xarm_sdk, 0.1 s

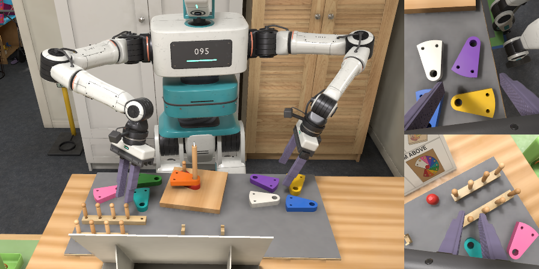R 515 -257 915, 24 -24 -94, -71 -71 0, 27. L 391 250 870, -6 -34 -94, -99 16 1, 108. Base. Camera 1426 -102 1681, -84 7 -53, 9 100 -1
right.set_servo_cartesian([515.5, -256.7, 914.8, 179.9, -19.9, -45.0])
right.set_gripper_position(179)
left.set_servo_cartesian([390.8, 249.6, 869.7, 179.6, -20.3, -98.9])
left.set_gripper_position(716)
base.move(0.0, 0.0, 0.0)

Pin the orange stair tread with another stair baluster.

right.set_servo_cartesian([515.6, -257.0, 914.6, 179.8, -19.9, -45.0])
left.set_servo_cartesian([397.9, 282.5, 861.9, 179.5, -19.8, -105.3])
base.move(0.1, 0.0, 0.0)
